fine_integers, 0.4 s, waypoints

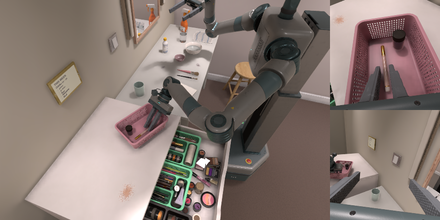R 590 -196 465, 72 64 -28, 67 -75 0, 128. L 667 429 127, 40 53 -75, 79 -61 0, 22. Camera 493 1017 949, 9 -66 -75, -99 -14 0
59005,-19611,46511,-20698,-7923,-15604,12800,66723,42897,12723,-23974,-11795,-9115,2162

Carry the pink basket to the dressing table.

59631,-17927,45800,-20765,-8014,-15399,12000,66692,42898,14631,-24003,-11792,-9127,2162
